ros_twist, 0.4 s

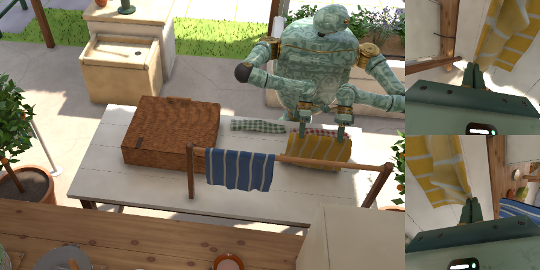R 488 -63 225, 61 1 -79, 79 0 61, 2. L 493 108 225, 61 -1 -80, -80 0 -61, 2. Base. Camera 1700 -346 1474, -68 -10 -73, -14 99 0

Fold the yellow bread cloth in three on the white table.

right_twist: {linear: {x: 0.080, y: 0.002, z: -0.074}, angular: {x: 0.02, y: 0.01, z: 0.00}}
right_gripper: {position: 0.003}
left_twist: {linear: {x: 0.081, y: 0.000, z: -0.072}, angular: {x: 0.00, y: 0.00, z: 0.00}}
left_gripper: {position: 0.003}
cmd_vel: {linear: {x: 0.000, y: 0.000}, angular: {z: 0.000}}
